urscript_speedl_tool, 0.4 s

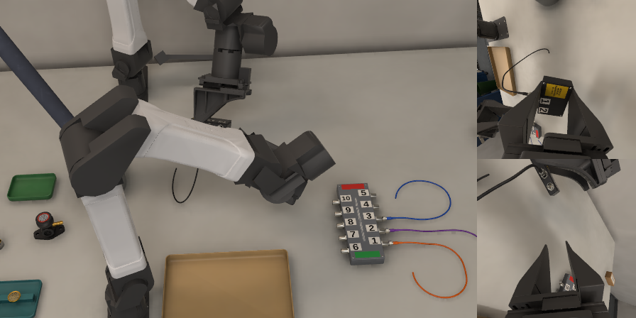R 0 816 820, 5 61 79, 47 -72 52, 32. L -114 835 954, -14 83 -53, 15 55 82, 49. Camera 931, -3 71 71, 100 4 0

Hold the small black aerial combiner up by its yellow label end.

speedl(in_tool([0.167, -0.014, 0.030, -0.25, 0.42, 0.32]), a=5) # right
rq_move(145) # right
speedl(in_tool([-0.002, 0.028, -0.033, 0.17, 0.02, 0.17]), a=5) # left
rq_move(121) # left
